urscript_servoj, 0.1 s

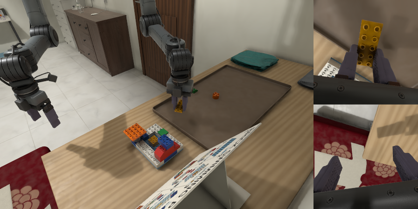R joints 9 -2 -6 87 -8 -97 45, 483 -180 139, 0 0 -100, 50 87 -1, 94. L joints 1 0 15 88 -13 -89 -28, 429 331 82, 0 0 -100, 44 90 0, 31. Torso joints 582. Base. Camera 1018 210 560, -79 3 -61, 10 99 -7
servoj([0.1636, -0.0324, -0.1134, 1.5246, -0.1408, -1.6965, 0.7808]) # right
rq_move(0) # right
servoj([0.0230, 0.0074, 0.2598, 1.5333, -0.2344, -1.5574, -0.4861]) # left
rq_move(172) # left
set_torso([0.582])
set_base([0.000, 0.000, 0.0000])

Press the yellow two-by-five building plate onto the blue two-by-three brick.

servoj([0.1642, -0.0330, -0.1124, 1.5240, -0.1410, -1.6966, 0.7801]) # right
servoj([0.1592, 0.0199, 0.1442, 1.4428, -0.0454, -1.6026, -0.2378]) # left
rq_move(196) # left
